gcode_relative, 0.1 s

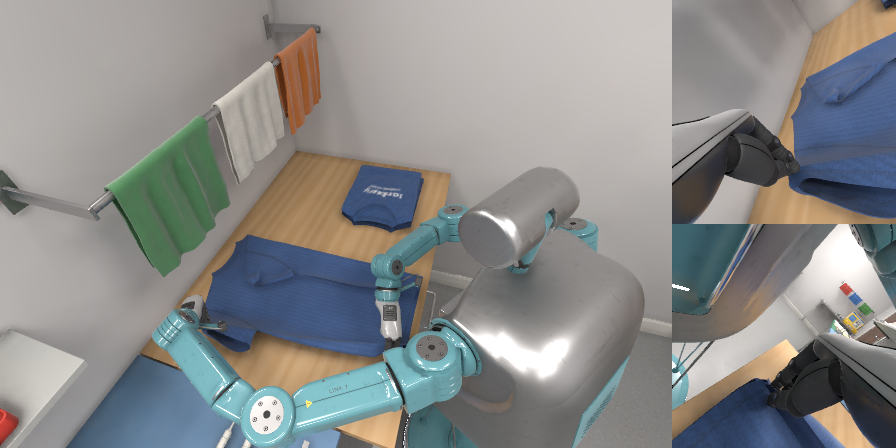R 263 180 831, -13 12 -98, -73 66 18, 0, tips 15 36 125, 21 51 126, 4 51 127. L 604 548 905, 13 -4 -99, -95 28 -13, 0, tips 12 -48 122, 21 -43 123, 3 -52 127. Base. Camera -36 522 1730, 60 -40 -69, -60 -80 -6

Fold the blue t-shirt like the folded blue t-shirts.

T1 G91 G1 X-0.4 Y0.1 Z1.2 A0.4 B0.2 C-0.3 S0.0
T2 G91 G1 X2.1 Y-2.9 Z5.3 A0.1 B-0.3 C0.8 S0.0
